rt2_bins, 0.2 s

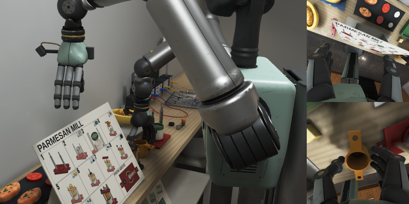R 335 -509 50, 0 -1 -100, -57 -82 1, 66, tips 0 -43 145, 23 41 147, 0 41 147, -23 40 146. L 482 -63 376, 0 0 -100, 0 -100 0, 126, tips 0 76 145, 23 -74 147, 0 -74 147, -23 -74 147. Base. Camera 213 964 697, 5 -95 -30, -100 -7 5

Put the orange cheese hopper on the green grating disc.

0 128 128 128 128 128 128 171 128 133 128 128 123 128 128 122 128 128 123 128 128 128 128 128 128 128 0 128 128 128 128 128 128 128 128 128 128 128 128 128 128 128
